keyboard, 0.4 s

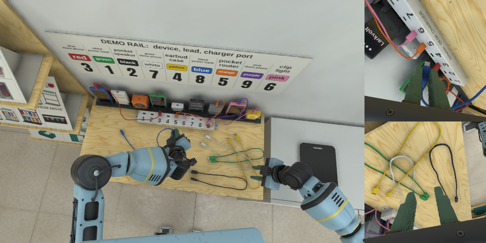R 301 994 89, -41 90 12, -29 0 -96, 30. L -33 997 260, -9 62 78, -79 43 -43, 11. Base. Camera 1123, 0 95 30, 100 0 0

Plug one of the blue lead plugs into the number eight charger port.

L> d80 f7 w8 i9 e20 j19 x11
